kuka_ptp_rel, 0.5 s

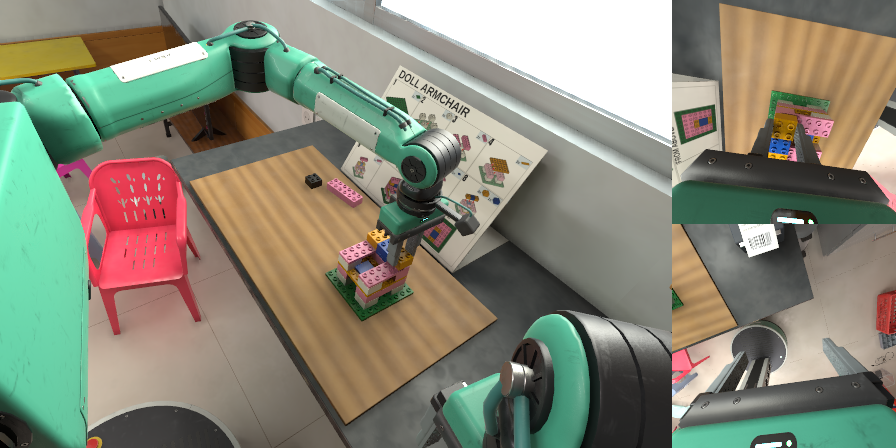R joints 115 69 -91 122 -71 104 -125, 443 -335 268, 0 0 -100, 0 -100 0, 110. L joints 97 19 -98 86 96 -85 -14, 627 35 117, 1 1 -100, -99 -17 -1, 31. Torso joints 606. Base. Camera 288 -346 642, 34 64 -69, 92 -39 8

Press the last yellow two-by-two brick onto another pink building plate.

L: PTP_REL {A1 -0.46, A2 0.29, A3 -0.12, A4 0.02, A5 -0.42, A6 0.29, A7 -0.46}
L: GRIP(0.0)
